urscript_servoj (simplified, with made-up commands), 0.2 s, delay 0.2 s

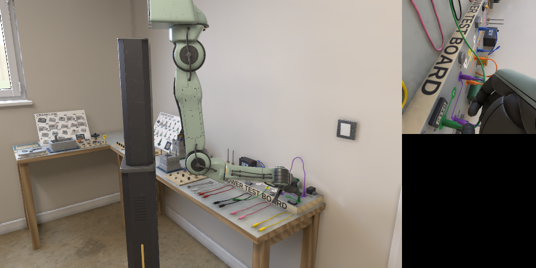R joints 9 -1 86 62 -59 -147, 602 89 80, 81 10 -57, -12 99 1, 5, tips 22 39 129, 24 74 131, 8 52 89, -13 49 80. Torso joints 799. Base. Camera -58 -1091 671, 16 96 -23, 99 -16 0
servoj([0.1514, -0.0208, 1.4935, 1.0809, -1.0326, -2.5606])
rq_move(244)
set_thumb([0.022, 0.039, 0.129])
set_index([0.024, 0.074, 0.131])
set_middle([0.008, 0.052, 0.089])
set_ring([-0.013, 0.049, 0.080])
set_torso([0.799])
set_base([0.000, 0.000, 0.0000])

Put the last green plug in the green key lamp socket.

servoj([0.1036, -0.0860, 1.7025, 0.8690, -1.1893, -2.0835])
rq_move(245)
set_thumb([0.023, 0.039, 0.129])
set_index([0.023, 0.074, 0.131])
set_middle([0.008, 0.053, 0.090])
